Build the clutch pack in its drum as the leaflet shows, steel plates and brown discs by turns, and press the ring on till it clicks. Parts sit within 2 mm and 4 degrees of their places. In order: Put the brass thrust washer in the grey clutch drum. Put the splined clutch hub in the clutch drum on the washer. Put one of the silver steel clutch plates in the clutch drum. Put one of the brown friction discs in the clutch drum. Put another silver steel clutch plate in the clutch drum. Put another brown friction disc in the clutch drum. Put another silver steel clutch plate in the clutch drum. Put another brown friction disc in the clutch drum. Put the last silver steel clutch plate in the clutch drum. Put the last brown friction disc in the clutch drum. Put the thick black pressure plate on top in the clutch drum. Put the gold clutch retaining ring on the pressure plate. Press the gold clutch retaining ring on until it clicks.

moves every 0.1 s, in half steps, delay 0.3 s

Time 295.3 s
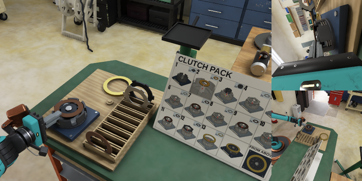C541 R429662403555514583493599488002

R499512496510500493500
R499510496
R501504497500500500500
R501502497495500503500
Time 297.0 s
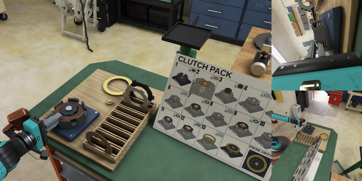C541 R429665402554510583495599491008

R493448476473506507500
R509440495463508511500
R533442515455510514500
R552450530450510515500
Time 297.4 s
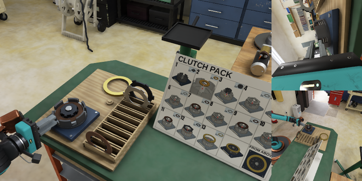C541 R425662396556514582493599487015

R568464541449510515500
R581474546449510514500
R586482551449512514500
R590484552449512514500
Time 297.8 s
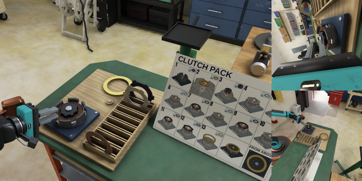C541 R430653398558536573486593465015

R590484551449512513500
R591484551449512514500
R589484551450512513500
R590486551448512513500
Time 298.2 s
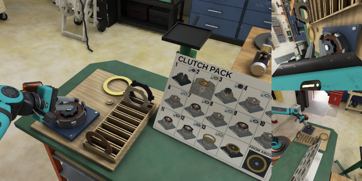C541 R444651406558559556476579443015

R589486549448512514500
R591486550448512513500
R590484551450512513500
R591484551449512512500
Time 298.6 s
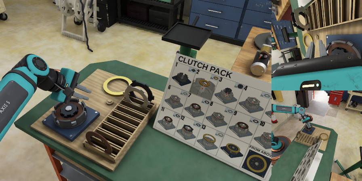C541 R457649415556575534467558426015

R592484550450512513500
R593486551450512514500
R589488547451512512500
R582492544457510510500
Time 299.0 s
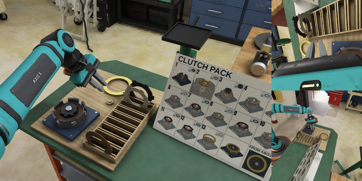C541 R471647423552585509459534415015

R573506532465508508500
R560520519474506505500
R544528505484504502500
R527526498
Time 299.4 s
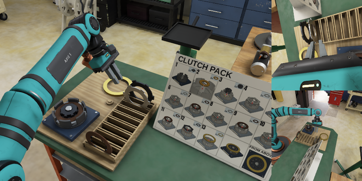C541 R484645431545588485453509412015

R515516494
hold
hold
hold
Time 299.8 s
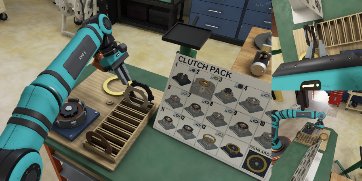C541 R491650432543587476451500413015

hold
R506512493
R513526490500502500500
R516532487
R517528489
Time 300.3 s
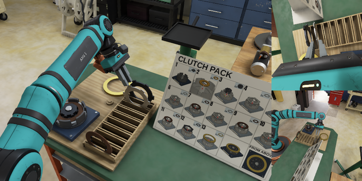C541 R492650432544587475451500413015

R510516492
hold
hold
hold
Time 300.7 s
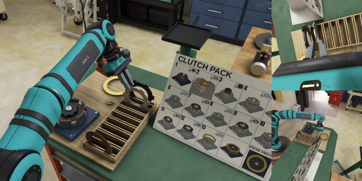C541 R494655431543587475450500413015

R501498497500500500484
hold
hold
hold
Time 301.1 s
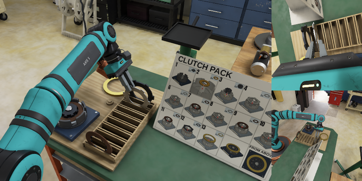C541 R494656431543587475450500413015

R501494497
R501474497
R496450500
R475428512
R448418527
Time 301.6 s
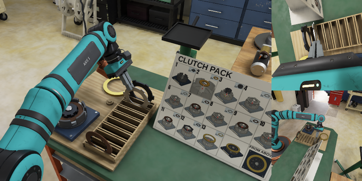C541 R494656431543587475450500413002

R420420543
R400426553502500499500
R390438542510498498500
R387448524519496494500
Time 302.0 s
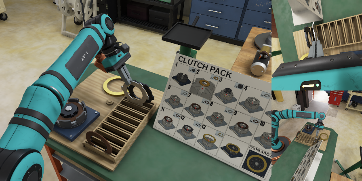C541 R492648432543587475450500413002

R399466495533492491500
R413482470541490490500
R428496453547488488500
R437504444549488488500
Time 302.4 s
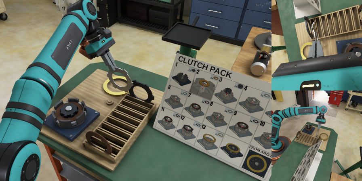C541 R476638440544587478451503413002

R442510444551488488500
R445512443551488489500
R448514443551488490500
R448514443551488488500
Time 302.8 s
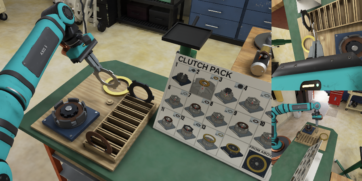C541 R463636435550587500456525414002

R450516444550488487500
R448516444550486487500
R450518445551486488500
R449518445550486487500
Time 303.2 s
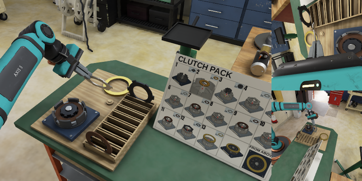C541 R455639427555580525464550421002

R450520446551488488500
R448522448550488487500
R450522448551488488500
R449524450551488488500
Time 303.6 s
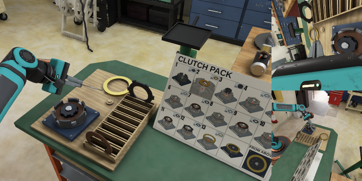C541 R447641419558566549473571436002

R449524450551488487500
R450526452549488488500
R452532456546488488500
R456538461541488489500
